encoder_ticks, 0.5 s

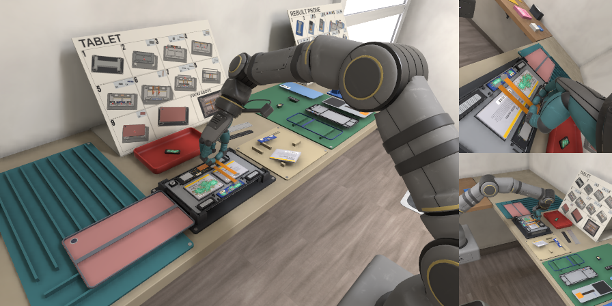R joints 20 47 11 66 28 79 -110, 540 -14 895, -2 0 -100, 0 100 0, 0, tips 15 30 90, 16 46 91, 6 37 56. Torso joints 492. Base. Camera 127 355 1303, 58 -58 -57, -69 -72 4
2281,2581,2179,2800,2368,2945,799,0,15,30,90,16,46,91,6,37,56,492,0,0,2048

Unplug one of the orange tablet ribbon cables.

2308,2643,2167,2734,2351,2986,773,0,15,33,89,17,43,90,6,37,56,492,0,0,2048
